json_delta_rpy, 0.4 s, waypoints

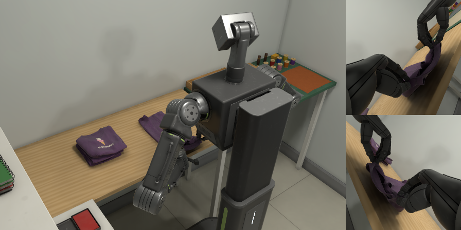R 265 -66 60, 50 27 -82, 66 50 56, 1, tips 13 35 103, 17 48 105, 4 49 105, -11 43 103, -24 46 92. L 267 63 61, 50 -27 -82, -66 50 -57, 0, tips 14 -35 103, 18 -47 105, 4 -48 104, -11 -43 103, -23 -44 92. Base. Camera -721 866 1181, 64 -49 -59, -59 -81 3

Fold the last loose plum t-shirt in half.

{"right": {"position": {"x": 54.8, "y": 0.6, "z": 49.8}, "rotation": {"roll": -0.1, "pitch": 5.8, "yaw": 0.1}, "grip": 0.00, "thumb": {"thumb_x": 2.1, "thumb_y": 14.9, "thumb_z": -7.1}, "index": {"index_x": -0.2, "index_y": -9.1, "index_z": -3.7}, "middle": {"middle_x": -0.3, "middle_y": -4.8, "middle_z": -2.3}, "ring": {"ring_x": 0.1, "ring_y": 0.1, "ring_z": -0.2}, "little": {"little_x": 0.9, "little_y": 0.7, "little_z": 0.0}}, "left": {"position": {"x": 52.8, "y": 0.7, "z": 48.9}, "rotation": {"roll": 0.3, "pitch": 5.9, "yaw": -0.2}, "thumb": {"thumb_x": 1.0, "thumb_y": -15.2, "thumb_z": -7.1}, "index": {"index_x": -0.9, "index_y": 10.7, "index_z": -4.2}, "middle": {"middle_x": 0.1, "middle_y": 4.2, "middle_z": -1.9}, "ring": {"ring_x": 0.0, "ring_y": 0.1, "ring_z": 0.0}, "little": {"little_x": 0.0, "little_y": 0.2, "little_z": 0.0}}, "base": {"forward": 0.1, "left": 0.0, "turn_left": 0.0}}
